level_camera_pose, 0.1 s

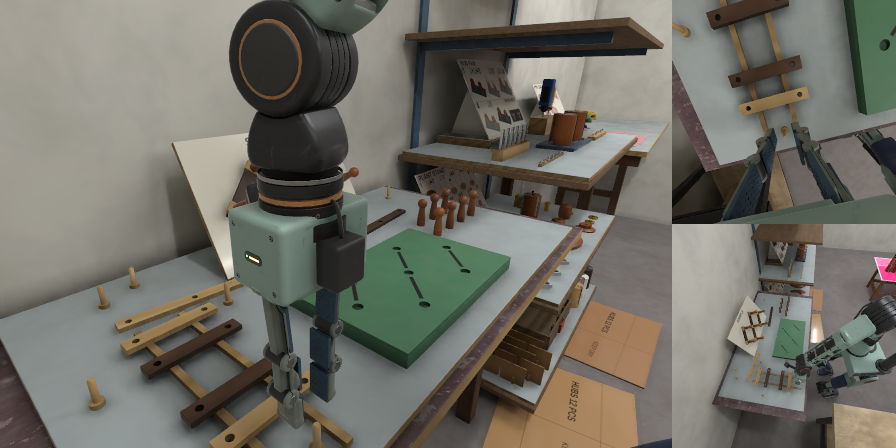R -27 272 282, 0 100 1, 66 0 75, 29. Base. Camera 1073, 0 36 93, 100 0 0
R493568320500600501566500575029 B500500500

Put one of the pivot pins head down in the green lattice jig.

R494572319
